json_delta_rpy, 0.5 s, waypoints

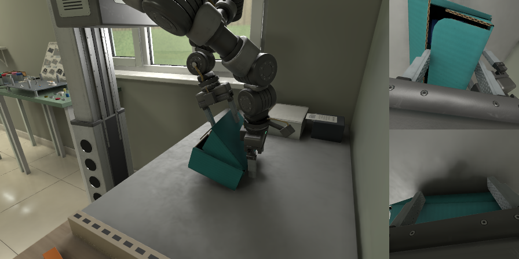R 576 -115 859, 4 21 -98, -7 -97 -22, 110. L 458 -43 944, 40 -3 -92, 91 -8 40, 75. Base. Camera 625 -751 1224, -34 86 -39, 94 35 -3

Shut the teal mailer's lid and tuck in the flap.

{"right": {"position": {"x": 2.0, "y": 0.0, "z": 2.2}, "rotation": {"roll": 0.0, "pitch": 0.2, "yaw": 0.1}}, "left": {"position": {"x": -20.8, "y": 2.5, "z": -0.9}, "rotation": {"roll": 0.3, "pitch": 2.2, "yaw": -0.4}, "grip": 0.78}}
